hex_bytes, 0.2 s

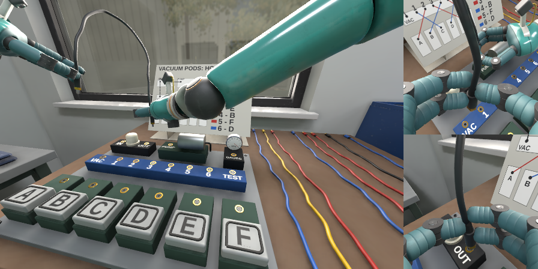R -153 103 401, -68 29 68, 73 11 68, 2, tips 0 -13 129, 12 4 131, -12 9 130. L -267 0 325, 66 57 48, 58 2 -81, 2, tips 0 12 130, 12 -5 132, -12 -9 131. Base. Head 0 23. Camera 250, 0 39 92, 100 0 0

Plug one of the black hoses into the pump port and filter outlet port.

76F78494C7E080283BFFF80080080080080080080080080065869F766924844768FFF800800800800800800800800800800800800800800
